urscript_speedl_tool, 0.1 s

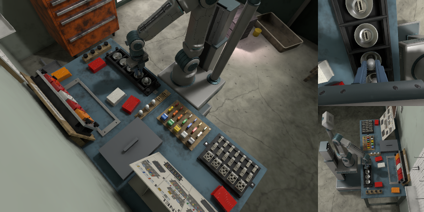R -77 815 647, 1 100 1, 77 -1 64, 19. Base. Camera 873, 4 88 47, 100 -5 0

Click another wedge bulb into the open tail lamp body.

speedl(in_tool([0.000, 0.000, 0.000, 0.00, 0.00, 0.00]), a=5)
rq_move(235)
set_base([0.000, 0.000, 0.00])
